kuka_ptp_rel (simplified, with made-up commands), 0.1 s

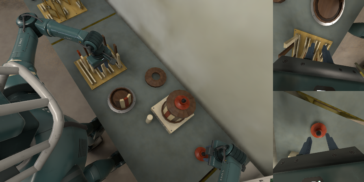R joints 95 46 -124 65 -72 65 -109, 548 -392 74, 0 0 -100, -84 -54 0, 47. L joints 78 66 -78 125 -93 93 -26, 367 262 177, 0 -1 -100, -99 -11 0, 26. Torso joints 340. Base. Camera 256 -169 871, 24 30 -93, 81 -58 2

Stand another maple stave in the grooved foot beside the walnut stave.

R: PTP_REL {A1 -0.03, A2 -0.02, A3 0.01, A4 -0.05, A5 0.02, A6 0.00, A7 -0.04}
L: PTP_REL {A1 -0.44, A2 1.68, A3 0.15, A4 -1.34, A5 0.00, A6 -0.52, A7 -5.82}
